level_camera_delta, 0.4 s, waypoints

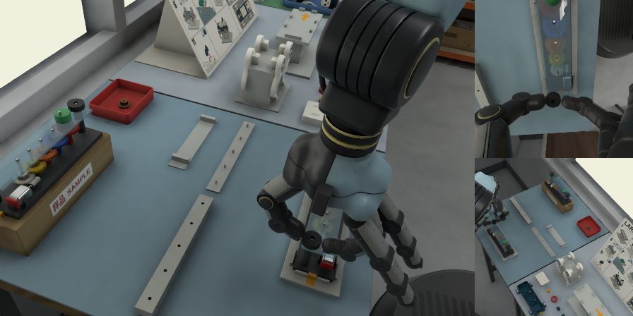R 135 435 333, -1 100 0, 89 1 -45, 25, tips 0 -25 158, 30 124 157, 0 23 160, -30 125 157. Camera 502, 5 66 75, 100 -8 0

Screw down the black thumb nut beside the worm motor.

R500501500500490500481t500503499i500495505m500492497r500494505
